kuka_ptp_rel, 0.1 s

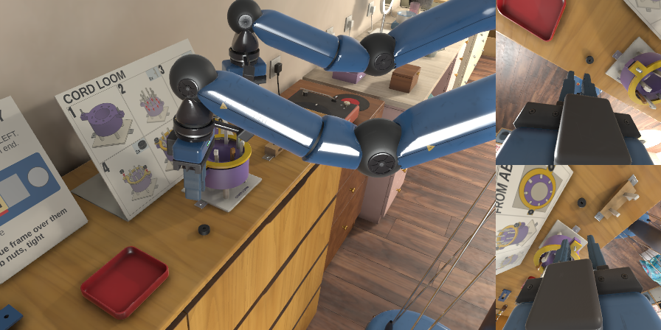R joints -17 56 56 0 -112 76, 683 -32 1187, 0 0 -100, -86 -51 0, 35. L joints 6 52 63 0 -112 -4, 698 284 1178, 4 0 -100, 5 -100 0, 17. Torso joints 831. Camera 464 869 1676, 18 -80 -58, -97 -23 2

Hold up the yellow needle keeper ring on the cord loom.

R: PTP_REL {A1 -0.71, A2 0.36, A3 -0.59, A4 -0.30, A5 0.11, A6 8.77}
L: PTP_REL {A1 0.06, A2 -0.02, A3 0.02, A4 0.04, A5 0.00, A6 -0.05}
